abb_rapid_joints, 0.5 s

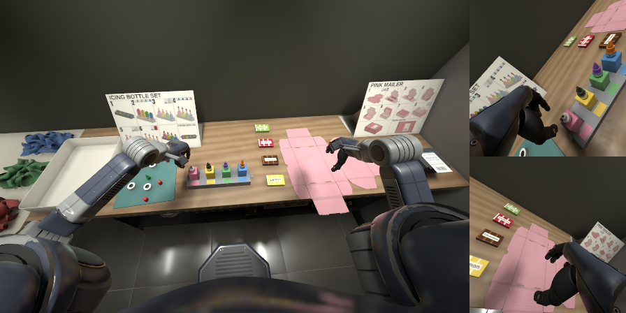R joints 97 49 -77 116 43 -81 19, 410 -401 217, 0 0 -100, 97 -26 0, 68, tips 15 5 125, 24 88 125, 6 89 125, -10 41 66, -21 39 60. L joints 64 55 -91 108 42 -65 22, 480 176 162, 0 0 -100, -93 37 0, 18, tips 15 -24 124, 15 -70 126, 6 -43 73, -10 -40 64, -22 -39 57. Torso joints 721. Base. Camera 104 -5 712, 57 -4 -82, -7 -100 0
T_ROB_R: MoveAbsJ [97.3,49.4,-77.3,116.3,42.8,-80.8,19.0], vmax, fine, tool0;
T_ROB_R: g_MoveTo 68.1;
T_ROB_R: Set_thumb [14.7,5.3,124.6];
T_ROB_R: Set_index [23.7,88.1,125.0];
T_ROB_R: Set_middle [6.2,88.7,125.1];
T_ROB_R: Set_ring [-10.4,40.6,65.8];
T_ROB_R: Set_little [-21.2,38.7,60.0];
T_ROB_L: MoveAbsJ [63.9,54.5,-91.1,108.4,42.0,-65.0,22.1], vmax, fine, tool0;
T_ROB_L: g_MoveTo 17.5;
T_ROB_L: Set_thumb [15.1,-24.0,124.3];
T_ROB_L: Set_index [15.0,-70.0,125.5];
T_ROB_L: Set_middle [6.5,-43.1,73.1];
T_ROB_L: Set_ring [-10.1,-39.7,63.8];
T_ROB_L: Set_little [-21.8,-39.2,57.2];
Set_torso [721.1];
Set_base [0.0,0.0,0.0];

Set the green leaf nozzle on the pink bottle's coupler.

T_ROB_R: MoveAbsJ [97.2,49.4,-77.3,116.2,42.7,-80.8,19.0], vmax, fine, tool0;
T_ROB_R: g_MoveTo 67.9;
T_ROB_R: Set_thumb [14.8,5.7,124.5];
T_ROB_R: Set_index [23.8,88.6,125.0];
T_ROB_R: Set_middle [6.3,88.6,125.1];
T_ROB_R: Set_ring [-10.4,40.6,65.9];
T_ROB_R: Set_little [-20.9,38.7,60.1];
T_ROB_L: MoveAbsJ [78.2,57.9,-92.3,97.7,61.9,-55.2,-7.0], vmax, fine, tool0;
T_ROB_L: Set_thumb [14.5,-24.4,124.3];
T_ROB_L: Set_index [14.5,-68.9,125.4];
T_ROB_L: Set_middle [5.7,-43.4,74.3];
T_ROB_L: Set_ring [-10.1,-39.9,65.2];
T_ROB_L: Set_little [-20.8,-39.2,58.9];
Set_base [0.0,0.2,0.0];
